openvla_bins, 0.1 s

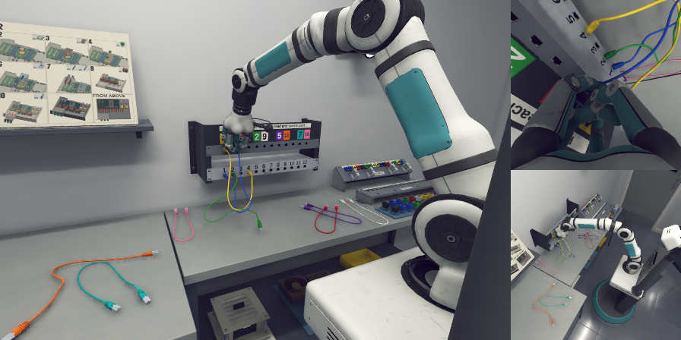R -70 -77 944, -18 74 65, -92 10 -37, 3, tips 0 -6 143, -14 5 115, 7 3 137, -5 13 146, 20 7 90. Base. Camera 1308, 2 -96 -27

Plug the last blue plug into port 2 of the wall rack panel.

127 128 129 128 128 129 0 128 126 130 128 128 128 128 128 128 128 128 128 128 128 128 128 128 128
